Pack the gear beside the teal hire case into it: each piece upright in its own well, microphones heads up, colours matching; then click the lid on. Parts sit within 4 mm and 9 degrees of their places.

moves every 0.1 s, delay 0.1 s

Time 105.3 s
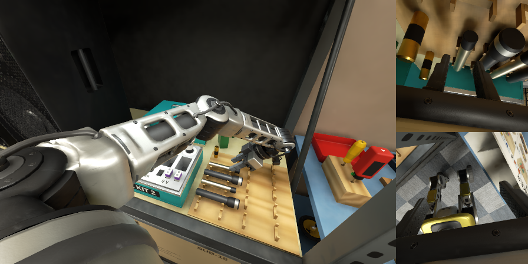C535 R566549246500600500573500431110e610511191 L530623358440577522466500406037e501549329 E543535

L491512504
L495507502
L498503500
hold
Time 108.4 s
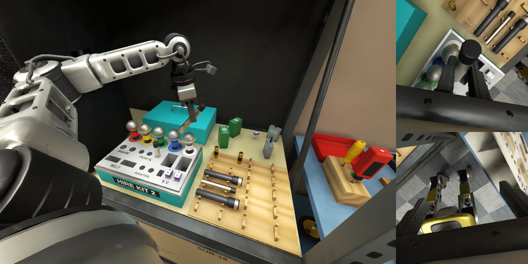C535 R566549246500600500573500431110e610511190 L489567364523597509515505401019e411533326 E543535

L454501510503492484500
L454506510503493484500
L455513508503493484500e472529456
L457519506504492484500e478531455
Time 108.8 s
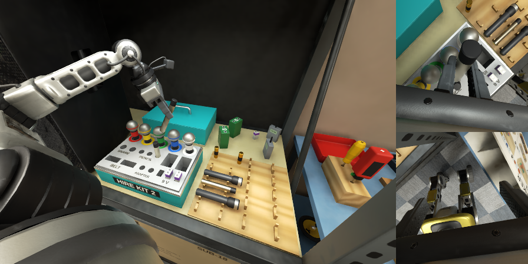C535 R566549246500600500573500431110e610511191 L469569368544588517528504404019e395545307 E543535

L462526502504493485500e483530454
L468531498504493485500e488529453
L477533493504494485500e494529456
L485532490504495487500e498527461
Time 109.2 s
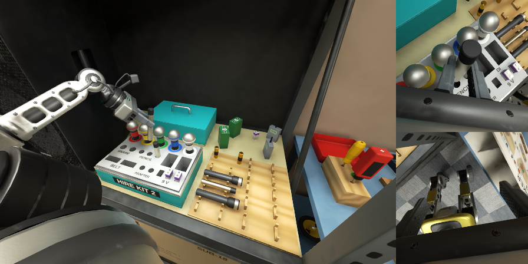C535 R566549246500600500573500431110e610511190 L453581368562574528539502408019e390558287 E543535

L493524491503496491500e501520472
L498515494502498495500
L500506497
L499502499500500499500
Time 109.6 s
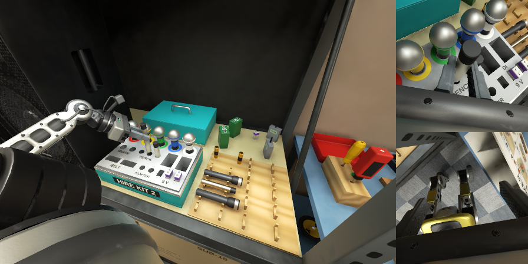C535 R566549246500600500573500431110e610511191 L450590365569564534544501410019e390564278 E543535

hold
hold
L500501500
L500502500
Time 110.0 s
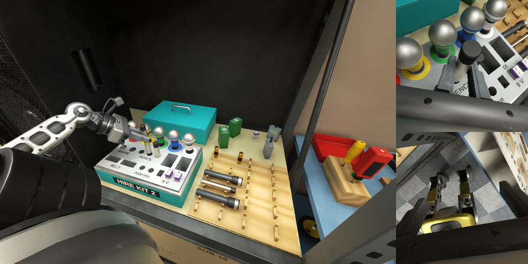C535 R566549246500600500573500431110e610511191 L450590365569564534544500410019e390564278 E543535

L500506500
L500510500
L500517500
L500524500
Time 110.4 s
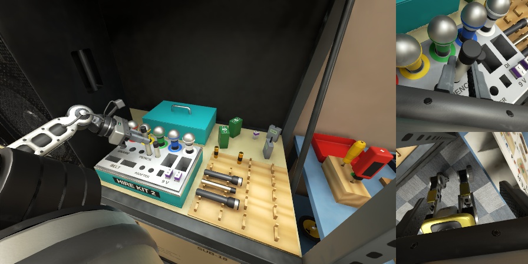C535 R566549246500600500573500431110e610511191 L450593365569564534544500410019e391565278 E543535

L500527500
L500527500e500499501
L500519500e498496500
L500510499e499498501
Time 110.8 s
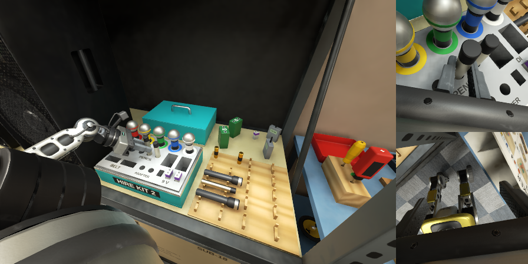C535 R566549246500600500573500431110e610511190 L450606365569564534544500410019e391566278 E543535

L500503499e500501500
hold
hold
L500500500
